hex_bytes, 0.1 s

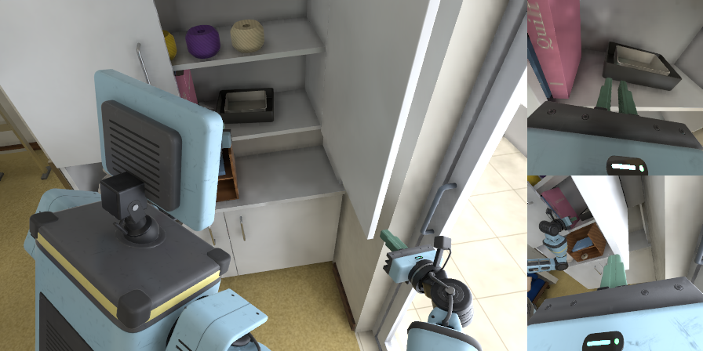R 251 698 476, -31 24 92, 95 17 28, 0. L -203 710 969, 5 21 98, 100 0 -5, 13. Camera 1108, -5 70 71, 100 6 0

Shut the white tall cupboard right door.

82087E86A77081175BFFB7597F179B76790180DC5C
